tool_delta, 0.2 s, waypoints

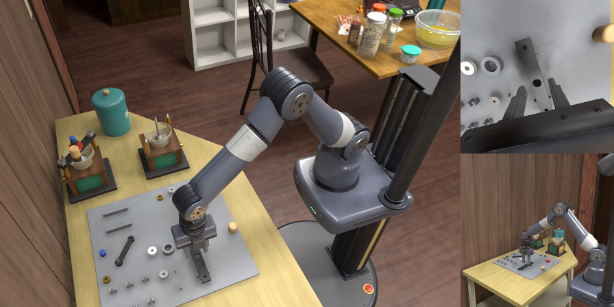R -101 924 528, -1 100 0, 93 1 37, 41. Base. Camera 977, 0 71 70, 100 1 0

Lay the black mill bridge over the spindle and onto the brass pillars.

R500500524500500500500 B500500500
